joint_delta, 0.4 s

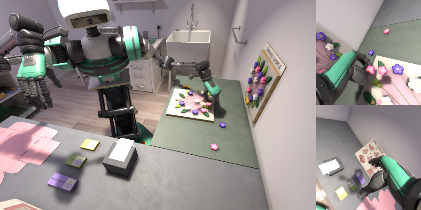R joints 109 40 -72 107 -106 98 -117, 487 -96 390, 0 0 -100, 100 0 0, 96, tips 15 -12 123, 21 106 124, 4 106 125, -13 107 122, -28 104 102. L joints -22 41 48 106 51 -72 0, 348 592 84, 1 -2 -100, -93 -38 0, 28, tips 15 -26 124, 24 -69 125, 5 -70 125, -10 -42 56, -22 -42 51. Torso joints 283. Base. Camera 961 198 667, -75 10 -65, 19 98 -7

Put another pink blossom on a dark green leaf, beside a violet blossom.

R500499500500499500500500 L422406611550513488453485t501487497i499507498m500506498r500500500l500500500 B500500500
